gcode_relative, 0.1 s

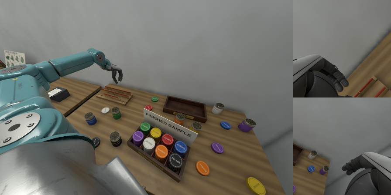R 452 -137 455, 0 0 -100, 100 0 0, 96, tips 15 -12 123, 21 106 124, 4 106 125. L 441 624 176, 0 0 -100, -96 -29 0, 20, tips 15 -29 124, 21 -64 125, 4 -64 125. Base. Head 43 40. Camera 131 58 531, 56 52 -64, 68 -73 0

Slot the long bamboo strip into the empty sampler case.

T2 G91 G1 X2.3 Y16.1 Z-15.7 A-0.3 B0.2 C0.3 S19.8
